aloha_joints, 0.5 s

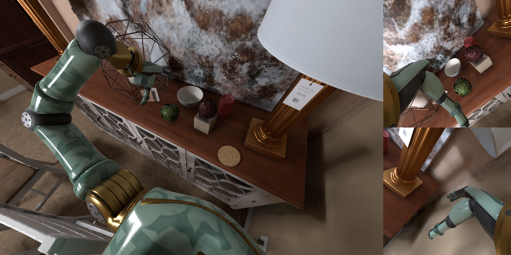R joints 152 -10 -62 86 -118 71 115, 407 -329 1213, 0 0 -100, 100 0 0, 81, tips 13 -10 103, 18 89 104, 3 90 105. L joints 151 74 74 110 -82 -94 35, 354 286 1198, 0 0 -100, -100 0 0, 81, tips 12 31 89, 18 -110 90, 3 -109 92. Torso joints 740. Camera 118 37 1470, 50 28 -82, 49 -87 0
[2.642, 1.291, 1.283, 1.912, -1.423, -1.646, 0.612, 1.00, 0.012, 0.031, 0.089, 0.018, -0.110, 0.090, 0.003, -0.109, 0.092, 2.655, -0.170, -1.084, 1.499, -2.057, 1.234, 2.003, 1.00, 0.013, -0.010, 0.103, 0.018, 0.089, 0.104, 0.003, 0.090, 0.105, 0.740]

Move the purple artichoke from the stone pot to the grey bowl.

[2.538, 1.218, 1.241, 1.853, -1.411, -1.473, 0.599, 1.00, 0.012, 0.025, 0.094, 0.018, -0.103, 0.095, 0.003, -0.103, 0.096, 2.652, -0.169, -1.083, 1.496, -2.056, 1.233, 2.004, 1.00, 0.013, -0.010, 0.103, 0.018, 0.089, 0.104, 0.003, 0.090, 0.105, 0.740]
